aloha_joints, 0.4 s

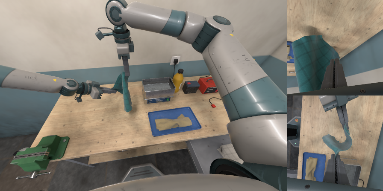R joints 102 13 -83 91 101 -99 -11, 585 17 1268, 2 0 -100, 100 0 2, 2. L joints 114 43 -145 117 -23 -7 -62, 626 127 1102, 42 -67 -62, 85 53 0, 2. Torso joints 858. Base. Head -8 48. Camera 135 -10 1581, 66 -9 -75, -14 -99 0
[1.998, 0.748, -2.525, 2.049, -0.399, -0.116, -1.086, 0.02, 1.786, 0.229, -1.452, 1.590, 1.766, -1.723, -0.185, 0.02, 0.858, 0.000, 0.000, 0.000, -0.140, 0.839]

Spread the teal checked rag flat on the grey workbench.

[2.122, 0.708, -2.583, 1.936, -0.585, 0.226, -0.948, 0.00, 1.762, 0.244, -1.471, 1.588, 1.718, -1.700, -0.211, 0.04, 0.857, 0.000, 0.000, 0.000, -0.140, 0.839]
